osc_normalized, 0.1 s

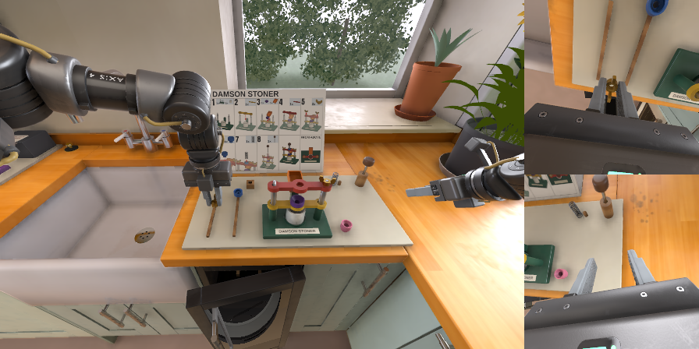R 510 -434 160, 65 14 -74, 22 -98 1, 52. L 513 129 123, 0 0 -100, 0 -100 0, 18. Base. Camera 137 -1 510, 79 -1 -62, -1 -100 0

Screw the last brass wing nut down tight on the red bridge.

[0.000, 0.000, 0.000, 0.000, 0.000, 0.000, 0.05, 0.003, -0.066, 0.050, 0.002, 0.001, 0.257, 0.78, 0.000, 0.000, 0.000]
